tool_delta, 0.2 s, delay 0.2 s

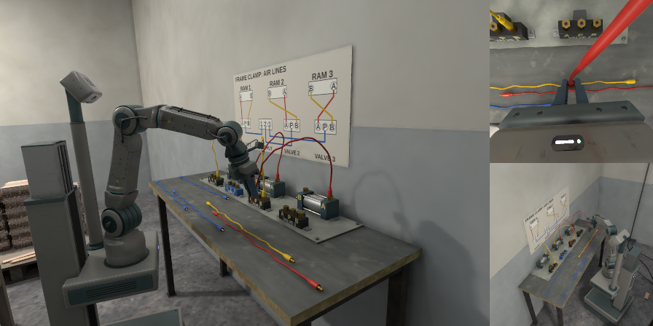R 15 289 909, 30 95 13, 54 -5 -84, 13. Base. Camera 429, -1 20 98, 100 4 0

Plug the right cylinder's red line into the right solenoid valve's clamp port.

R593496543502536507487 B500500500
